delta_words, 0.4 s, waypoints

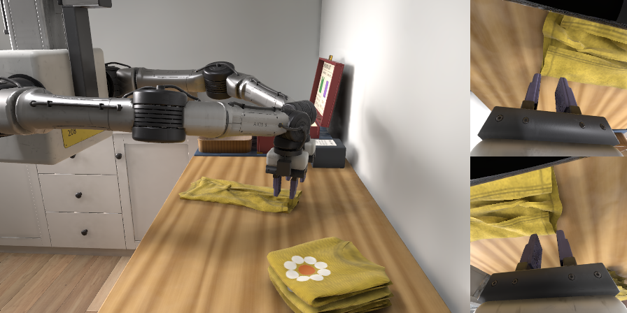R 122 368 855, -4 100 1, 94 4 -33, 29. L 166 367 961, 0 100 1, -94 0 33, 28. Base. Camera 427, 0 31 95, 100 1 0

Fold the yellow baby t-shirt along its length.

R right 5 down 42 near 1 tipaway 2 cw 4 tipleft 6 L right 7 down 44 near 10 tipaway 3 cw 4 tipleft 9 B500500500
